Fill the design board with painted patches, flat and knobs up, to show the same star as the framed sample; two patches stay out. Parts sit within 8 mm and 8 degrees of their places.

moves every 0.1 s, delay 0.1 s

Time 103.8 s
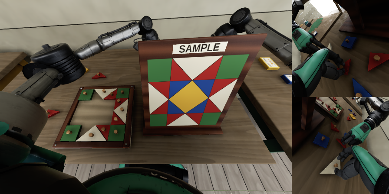C557 R556588347500600500401500512029t515525624i524569625m506569625r490540566l479539560e598545266 L519593349500600500409500542005t515464624i524445625m507444625r490460563l478460556e437544307 E514545

L485476492500494500500l501499498
L471474487500488500500r500500497l501499498
L457476481500483500500
L444484474500477500500r500499497l500500498
L436494469499474500500e422489456
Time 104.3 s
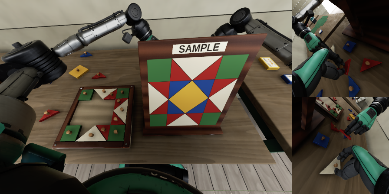C557 R556588347500600500401500512029t515525624i524569625m506569625r490540566l479539560e598545266 L506582343500600501403500525005t515464624i524445625m507444625r490460560l479459554e413540300 E514545

L432500468499473500500
L432501468499472500500
L432501468499472500500
L432500468499472500500
L432501468499473500500
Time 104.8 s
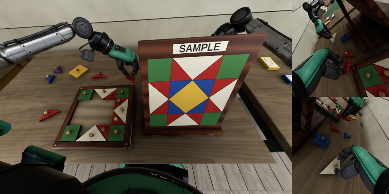C557 R556588347500600500401500512029t515525624i524569625m506569625r490540566l479539560e599545266 L473581327500600501403500477005t515464624i524445625m507444625r490459558l479459552e381532267 E514545

L433500469499473500500
L437500471499475500500e487475415
L444501474499477500500
L458504480499482500500
L470507486499488500500
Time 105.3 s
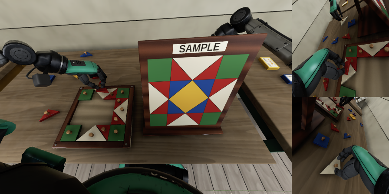C557 R556588347500600500401500512029t515525624i524569625m506569625r490540566l479539560e599545267 L442581313500600501422501438005t515464624i524445625m507444625r490459558l479459552e376520228 E514545

L485506494499494500500
L494503498
hold
Lt499494498m499503499r500499499l500499500
hold
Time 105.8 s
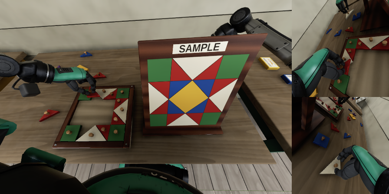C557 R556588347500600500401500512029t515525624i524569625m506569625r490540566l479539560e599545266 L437583310500600500427500432005t515464624i524445625m507444625r490459558l479459552e376519223 E514545

L500502500500502500500
L500506500500504500500
L500510500500505500500
L500511500
L500511500500502500500
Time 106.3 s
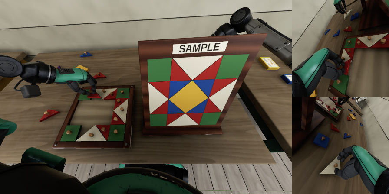C557 R556588347500600500401500512029t515525624i524569625m506569625r490540566l479539560e599545266 L437586310500600500423500436005t514464624i524445625m506444625r490458557l478458552e376519225 E514545

L499509500
L499508501
L498507502
L498507503
L498505503
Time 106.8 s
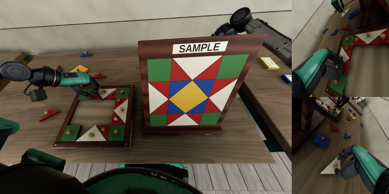C557 R556588347500600500401500512029t515525624i524569625m506569625r490540566l479539560e599545267 L436590310500600500423500437005t515464624i524445625m506444625r490458557l478458552e376520227 E514545

hold
hold
L499500500
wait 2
L499501500t500497499i500502499m500502499
Lt500501500i500501500m500501500
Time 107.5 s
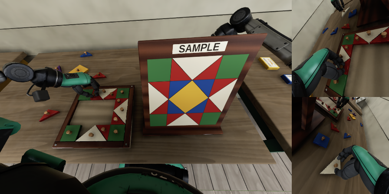C557 R556588347500600500401500512029t515525624i524569625m506569625r490540566l479539560e598545267 L436591311500600500423500437005t515464624i524445626m506444625r490458557l478458552e375520228 E514545

Li500499500m500499500
Lt500502500i500498500m500498500
Lt500502500i500497500m500497500
L499500500t500503500i500496500m500496500
L500491500t500510500i501488500m500489500r500501502l500501502
L501481501t500513501i500485500m500487500r500501504l500500503
